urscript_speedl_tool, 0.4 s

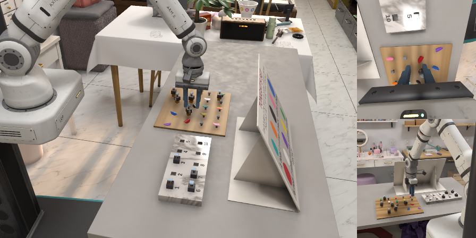R 56 611 971, 0 100 0, -99 0 17, 31. Base. Camera 699, 1 57 82, 100 -1 0

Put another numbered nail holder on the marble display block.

speedl(in_tool([-0.053, 0.002, 0.029, 0.00, 0.01, -1.01]), a=5)
rq_move(183)
set_base([0.000, 0.000, 0.000])
